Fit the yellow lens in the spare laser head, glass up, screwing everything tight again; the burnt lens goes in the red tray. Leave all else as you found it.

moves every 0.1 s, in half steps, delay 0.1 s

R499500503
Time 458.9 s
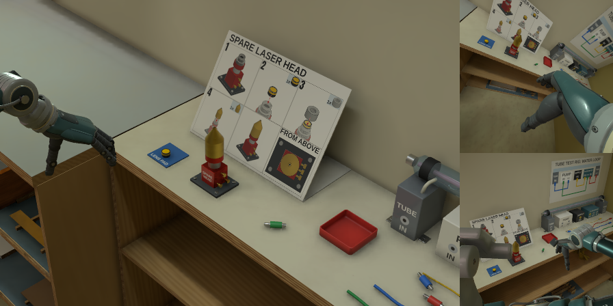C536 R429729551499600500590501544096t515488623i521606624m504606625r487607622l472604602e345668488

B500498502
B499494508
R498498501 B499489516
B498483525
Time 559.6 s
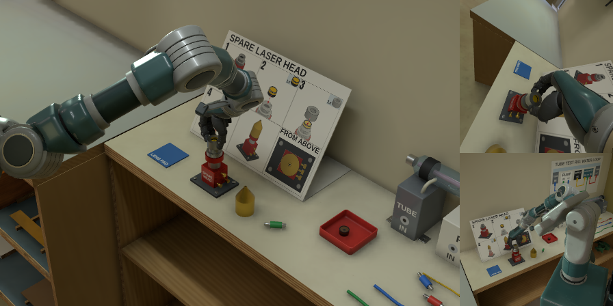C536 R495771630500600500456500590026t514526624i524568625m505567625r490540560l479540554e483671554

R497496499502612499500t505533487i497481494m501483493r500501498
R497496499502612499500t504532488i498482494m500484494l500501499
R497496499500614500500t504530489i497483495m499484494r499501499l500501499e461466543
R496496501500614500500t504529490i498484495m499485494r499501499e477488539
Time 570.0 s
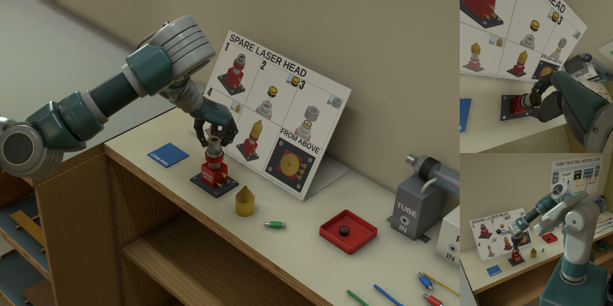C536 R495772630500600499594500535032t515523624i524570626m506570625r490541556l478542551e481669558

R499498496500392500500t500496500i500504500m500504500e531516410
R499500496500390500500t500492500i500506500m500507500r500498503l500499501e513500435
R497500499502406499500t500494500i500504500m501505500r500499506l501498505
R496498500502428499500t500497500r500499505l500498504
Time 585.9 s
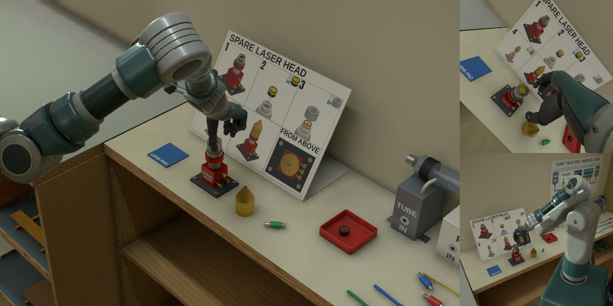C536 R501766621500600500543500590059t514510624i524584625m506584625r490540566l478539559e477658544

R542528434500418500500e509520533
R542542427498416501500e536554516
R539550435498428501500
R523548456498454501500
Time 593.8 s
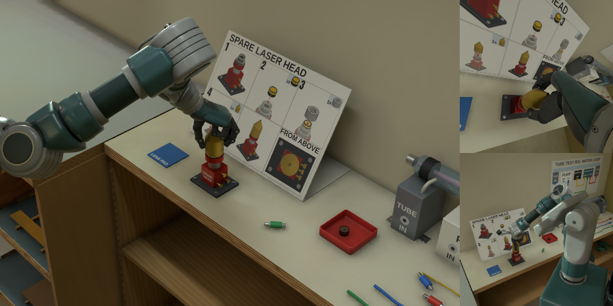C536 R495772630500600500594500535045t514517624i524577625m506577625r490543556l478542551e482670558

R497498497499390498500t500493500i500504500m500505500r500498506l500499504e512500437
R496498500502406499500t500498500i500501500m500501500r500499504l501497505
R496498501502424499500r500497504l501498506
R498498501502436499500t500502500r500498503l501500503
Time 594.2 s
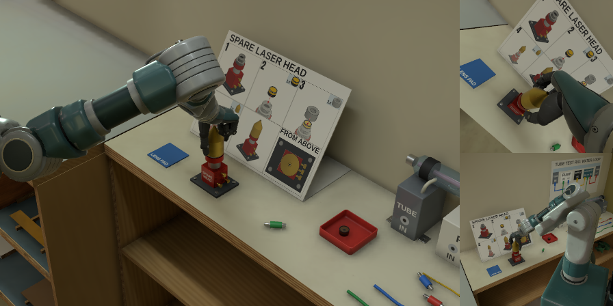C536 R495773630500600499546501589058t515510624i524583625m506583625r490541561l478540554e485670545

R501494504503432497500r500499503l500501503e431440607
R498492505504412499500l500500502e462484582
R492498497498394501500r500500502e509530538
R496502491496388501500r500501502e541562505
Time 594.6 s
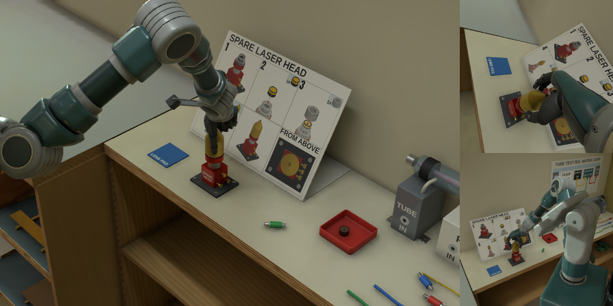C536 R495772631502600502494499600056t515511624i524582625m506582625r490540564l478539559e474660562

R501502491498388501500e542574513
R500500496500388500500e526572537
R496498500500388500500e516576552
R494498500499388498500
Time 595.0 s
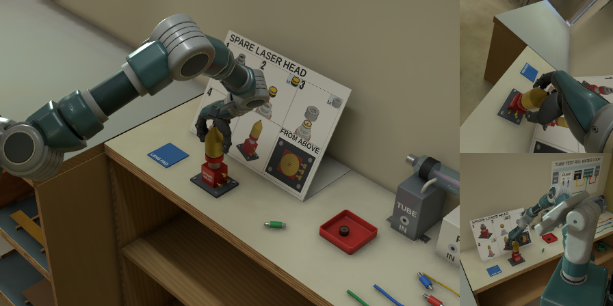C536 R495772630500600501423500564055t515512624i524582625m506582625r490540566l478539559e480672566

R497500497500398500500
R497498499498422501500
R497498499498444501500
R495498498500454500500
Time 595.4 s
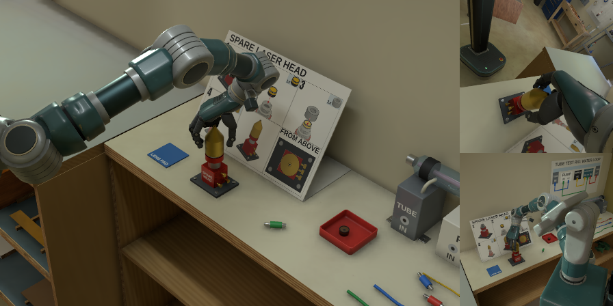C536 R495772630500600500400500498055t515512624i524582625m506582625r490541566l478539559e479683578

R494500496500456500500e475518545
R495498498500462500500t500505500i500495500m500496500e460508557
R496496501t500510500i500490500m500490500
Rt500512500i500488500m500488500
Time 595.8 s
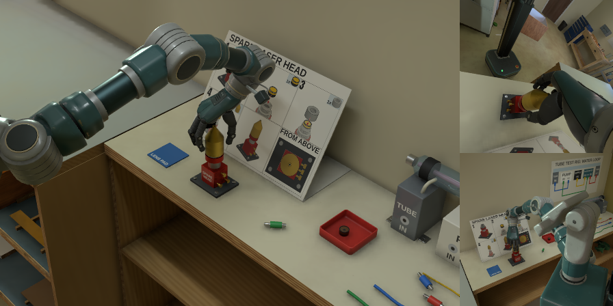C536 R495772630499600500406500467054t515512624i524581625m506582625r490541566l478539559e473685586

Rt500501500i499499500m500498500
R499500496500518500500t501514497i499494499m500496498r500500498l501500499e513506484
R499502496499560498500t503529492i498487497m500489496r500500497l501500497e543498442
R499500496500596500500t505539486i498480495m500483494e560486403
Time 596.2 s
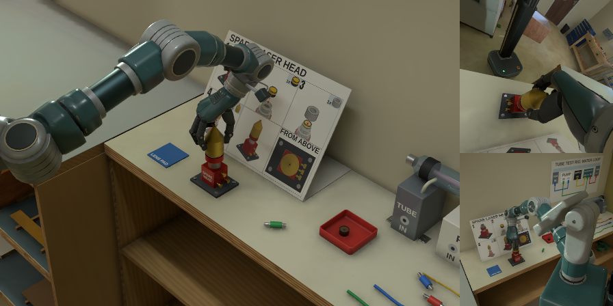C536 R495772631500600500405500469042t515518624i524575625m506575625r490541566l478539559e473685587

R498498494503612501500r500500497
R497498497503614501500t506538486i497477494m499480493r500500497l501501497
R495498498500614500500i497477494
R495498498500614500500r500500497
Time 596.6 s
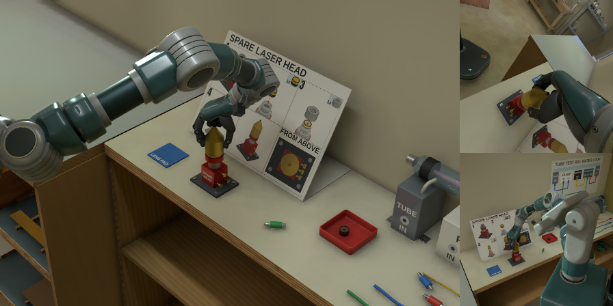C536 R495773630500600500409500541038t514521624i524575625m506574625r490540562l479539556e482678567

R495498498501614502500m500481494r500500497l500500498
R495498498503614501500
R495498498500612500500i498479494m501483494r500501497l500500498
R496498500500612500500t505537487i498480495l500501499
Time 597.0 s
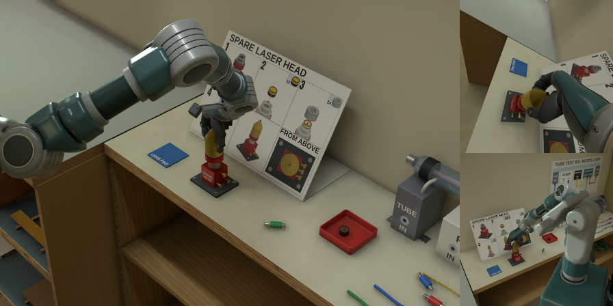C536 R495773630500600500467500594038t514520624i524574625m505573625r490540559l479540553e481667555

R496498500500614500500
R496498500502614499500t506536487i497481495m500484494r500501499l500501499e486488514
R496498500502614499500t506535488i497482495l500501499e510518504
R497498499500614500500t507534489i497483496m499485495r499501499e529546503
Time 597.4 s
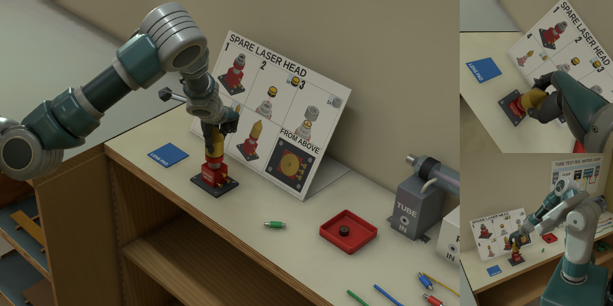C536 R495773630500600500546500589038t513520624i525573625m506573625r490541557l479541552e476660556

R497498499498614501500t508534489r499501499e524550527
R495498498498596501500e509538544
R495498498500554500500
R496498500500518500500
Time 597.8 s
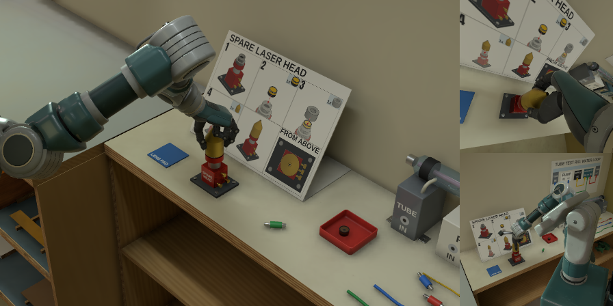C536 R495773630500600500595500532038t515520624i524574625m505573625r490542556l478542551e480668560

hold
R496498500499500498500t505535488i498481495
hold
hold
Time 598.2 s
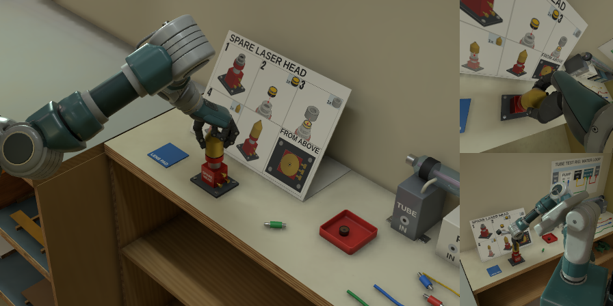C536 R495773630500600500597500524038t515520624i524574625m505573625r490542556l478542551e480669562

Rt503522495i498488498m500490498
R497498499500502500500t500504500i500498500m500498500
Rt500499500i500501500m500501500
R497498499500494500500t500499500i500501500m500501500
R497498499500456500500t501499500i500502500m500502500
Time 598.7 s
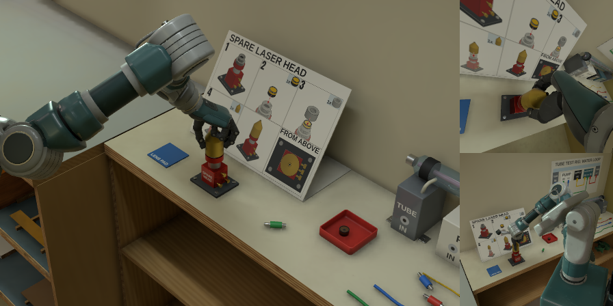C536 R495773630500600499597500523041t515519624i524575626m505574625r490542556l478542551e480669562

R499498498500414500500t501498500i500502500m500502500
R499498496502390499500t500492500i500507500m500507500r500499502l500499502e528512413
R499500496502388499500t500491500i500506500m501507500r500499504l500499503
R497500497499402498500t500495500i500503500m501504500r501497505l501497504
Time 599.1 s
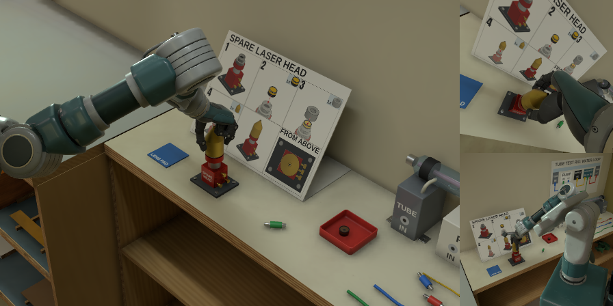C536 R495773630500600499574501567048t515516624i524579626m505578625r490542556l478541551e484670550

R498500501501416497500t500499500r500499506l501499505
R500496504504424499500t500502500e442442581
R500494504504414499500r500501503l500500503e452466584
R496496500500398500500r500500502e490510551
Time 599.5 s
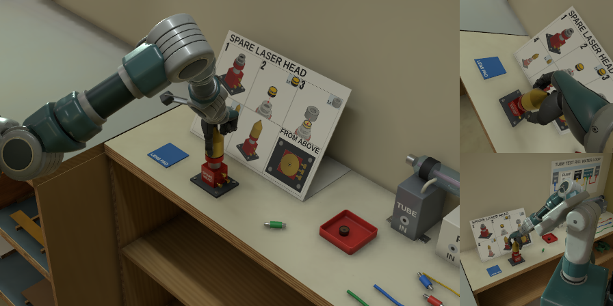C536 R495773630501600500518500598056t515511624i524582626m506582626r490540563l479539557e478662554

R497500493498388501500r500500502l500500502e525548520
R500502489498388501500e535564518
R500500494497388499500e526568537
R497498499499386498500
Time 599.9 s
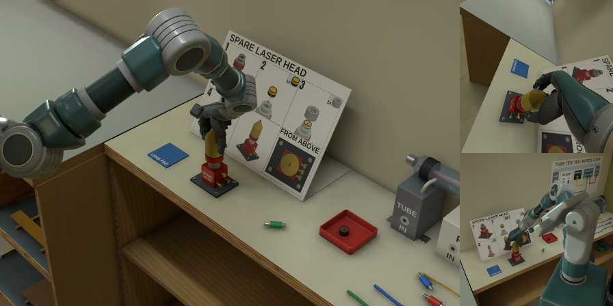C536 R495773630500600501445499583055t515512624i524582626m506582626r490540566l478539559e479667562

R496498500500386500500e509576561
R497500499498390501500
R497500497498414501500
R496498500500438500500
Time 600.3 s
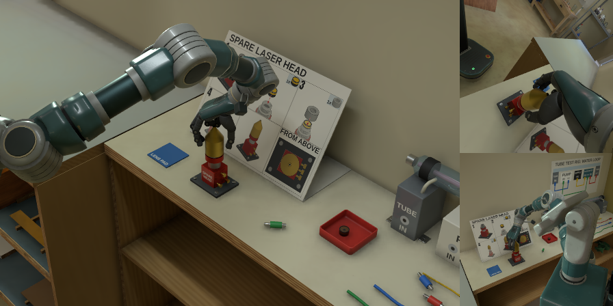C536 R495773630500600500401500517055t515512624i524582626m506582626r490541566l478539559e480680574

R495498498500454500500
R495498498500456500500e481524540
R495500498500458500500t500502500i500498500m500498500e462512556
R496498500499472498500t500507500i500493500m500492500e461504552
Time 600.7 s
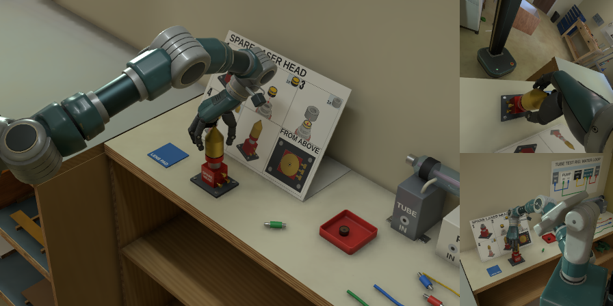C536 R495773630500600500403500477055t515512624i524582626m506582626r490541566l478539559e477685582

Rt500512500i500488500m500488500
Rt500511500i500489500m500489500
R500498496500504500500t500506499i499498499m500499499
R500500496500538500500t502520495i498492497m500494496r500500498l501500498e531504464
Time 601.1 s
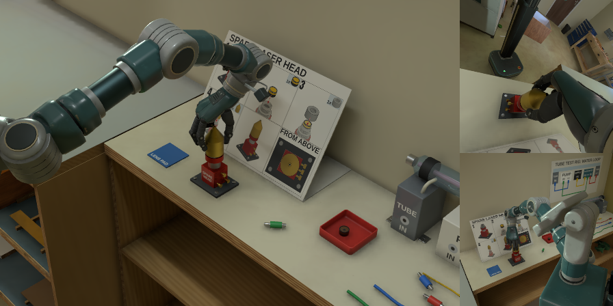C536 R495772630500600500406500465041t515517625i524574626m506573626r490541566l478539559e471684588

R500500496500580500500t504535489i498484495m500486494r500500497e556492419
R499498496503606501500t504538487i498481495m500483494l501500497
R497496497503614501500t505539486i498477494m500480493r500500497
R495496498501614502500m500479493r500500497l501500498
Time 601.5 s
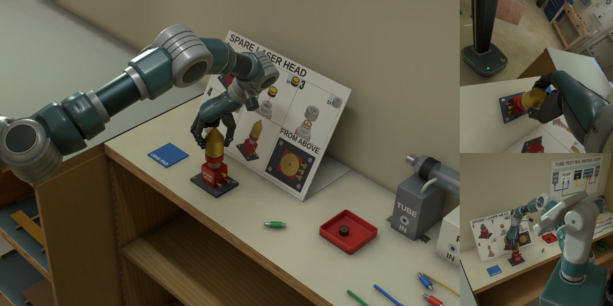C536 R495773630500600500401500511039t514521624i524575625m506574625r490540563l479539557e479681575

R495496498501614502500t506538486l500500498
R495496498500614500500r500500497l500500498
R497496497500614500500
R497496497503614501500t508537487i496480495m499481494r500501497l500501498
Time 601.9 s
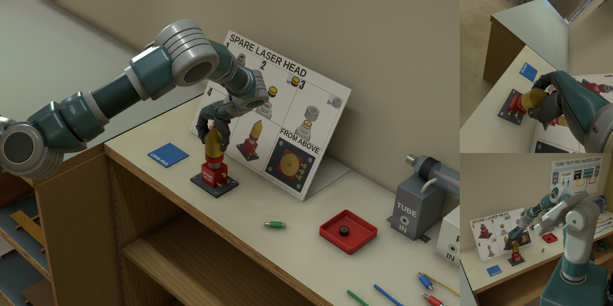C536 R495773630500600500440500580038t513520624i525573625m507574625r490540560l479540555e481670560

R497496497503614501500
R496496500500614500500t508535488i497482495m499483494r500501498l500501498
R496498500500614500500t507534489r500501498e489486504
R496498500502614499500t506533489i497482495m500484494l500501499e505510502
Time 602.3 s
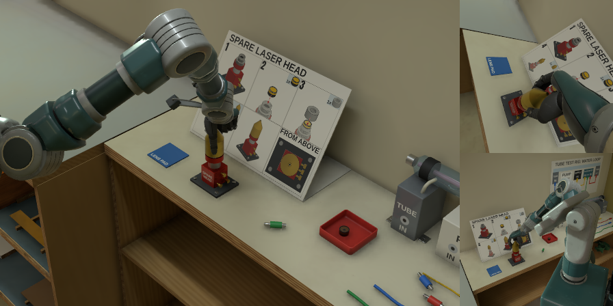C536 R495773630500600500517500599038t515520624i524574625m506573625r490541558l478541552e478662555

R496498500500614500500t506533490i497483496m500485495r500501499l500501499e521534504
R496498500500614500500r499501499e520542524
R496498500500610500500t505529492i498485497m500487496e513542542
R493498499500576500500t502512498i499493499m500494499r500501500
